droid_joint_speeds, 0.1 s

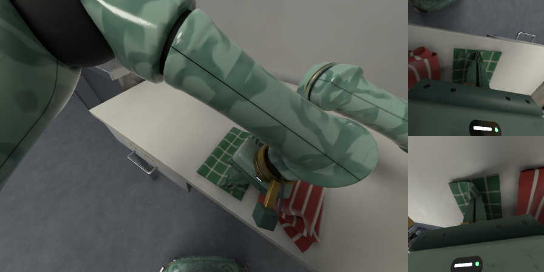R joints 87 53 -63 124 114 -103 -45, 502 -171 862, 20 29 -94, -56 -75 -35, 2. L joints 137 -18 -105 101 142 -100 104, 362 -78 863, 20 30 -93, 56 75 36, 3. Torso joints 168. Base. Head 0 50. Camera 225 0 1194, 64 0 -77, 0 -100 0

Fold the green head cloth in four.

[-0.29, 0.21, 0.10, 0.14, -0.27, 0.28, -0.24, 0.97, -0.18, -0.17, -0.02, -0.13, -0.11, -0.05, 0.13, 0.97, -0.013, 0.000, 0.000, 0.00, 0.00, 0.00]
